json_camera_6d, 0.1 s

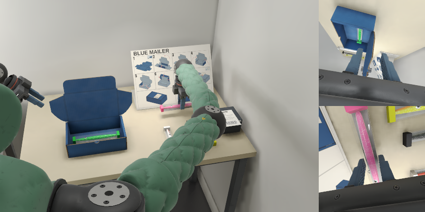R 108 -6 1651, -1 80 59, 24 58 -78, 29. L -501 -20 1406, 64 51 57, -23 -58 78, 40. Base. Camera 1880, 2 -81 -59
{"right": {"position": [0.108, -0.006, 1.651], "rotation": [0.969, -0.135, 0.205, 0.245, 0.579, -0.778], "gripper": 0.029}, "left": {"position": [-0.501, -0.020, 1.406], "rotation": [-0.732, 0.633, 0.250, -0.235, -0.580, 0.780], "gripper": 0.040}, "base": [0.000, 0.000, 0.000]}

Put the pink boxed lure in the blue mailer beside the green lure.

{"right": {"position": [0.099, -0.034, 1.618], "rotation": [0.969, -0.133, 0.207, 0.245, 0.578, -0.778], "gripper": 0.026}, "left": {"position": [-0.501, -0.020, 1.405], "rotation": [-0.733, 0.633, 0.250, -0.235, -0.580, 0.780], "gripper": 0.040}, "base": [0.000, 0.000, 0.000]}
